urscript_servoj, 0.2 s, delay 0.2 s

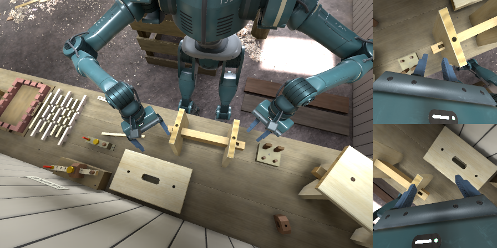R joints 76 41 -72 103 -104 76 14, 521 -112 244, 30 31 -90, 71 -70 0, 97. L joints 44 67 -43 126 -107 79 13, 422 237 216, 33 -26 -91, -62 -78 0, 36. Torso joints 435. Base. Camera 637 88 826, -31 -16 -94, -22 97 -9
servoj([1.3329, 0.7186, -1.2551, 1.7926, -1.8159, 1.3320, 0.2450]) # right
rq_move(31) # right
servoj([0.7745, 1.1607, -0.7500, 2.2034, -1.8628, 1.3735, 0.2242]) # left
rq_move(172) # left
set_torso([0.435])
set_base([0.000, 0.000, 0.0000])

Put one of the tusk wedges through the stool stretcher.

servoj([1.2973, 0.6927, -1.2378, 1.5445, -1.6602, 1.2917, -0.2920]) # right
servoj([0.6853, 1.2579, -0.7434, 2.0660, -1.6716, 1.2460, -0.3029]) # left
